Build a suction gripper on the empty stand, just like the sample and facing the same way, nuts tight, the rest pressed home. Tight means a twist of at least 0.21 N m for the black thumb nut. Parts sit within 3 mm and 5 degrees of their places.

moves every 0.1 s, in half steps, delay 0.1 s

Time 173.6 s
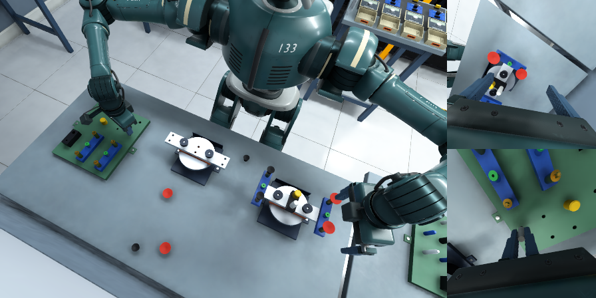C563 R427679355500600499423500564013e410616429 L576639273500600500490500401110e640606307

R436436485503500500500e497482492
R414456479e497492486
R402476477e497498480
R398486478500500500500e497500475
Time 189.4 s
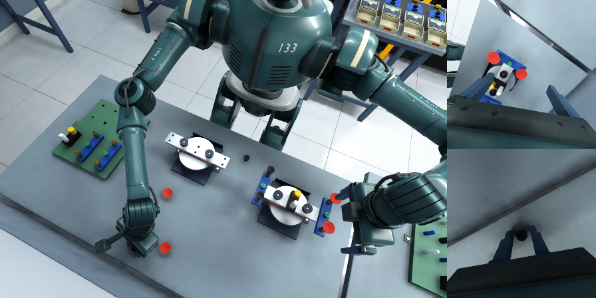C563 R448688261476593471423500564026e448628351 L576639273500600500490500401110e640606307

hold
hold
hold
hold
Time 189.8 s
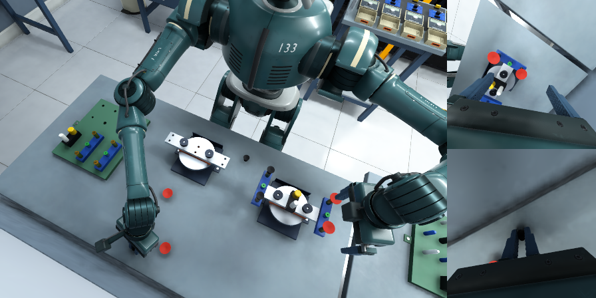C563 R448688261476593471423500564014e448628351 L576639273500600500490500401110e640606307

hold
R501490504
R502480513
R490474535
R479474561
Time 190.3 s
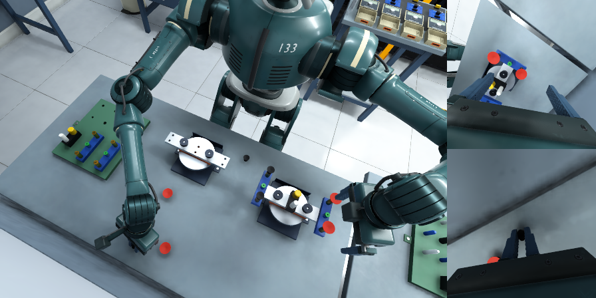C563 R448685264476593471423500564014e446627352 L576639273500600500490500401110e640606307

R469474582
R464476591
R463478595
R463478595
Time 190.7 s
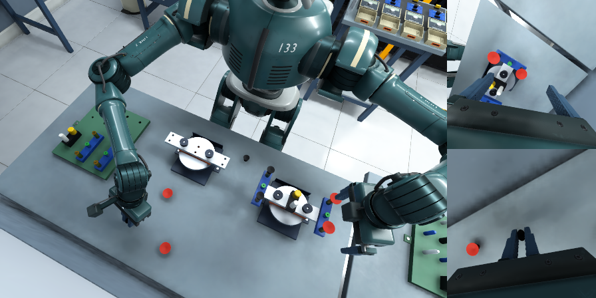C563 R441680282476592470423501564014e429625366 L576639273500600500490500401110e640606307

R461478596
R461478596
R461478596
R463478595
